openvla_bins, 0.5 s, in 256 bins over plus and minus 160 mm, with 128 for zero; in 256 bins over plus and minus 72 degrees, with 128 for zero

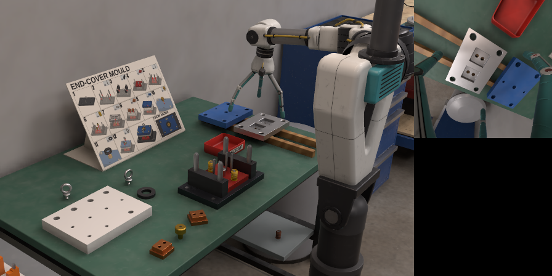R 185 -110 2112, -8 89 46, -79 -34 51, 175, tips 0 -108 192, 94 54 192, -94 54 192. Base. Camera 1735, 3 -91 -42

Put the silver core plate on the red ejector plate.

127 163 146 128 128 128 255 128 128 128 128 128 128 128 128 128 128 128 128
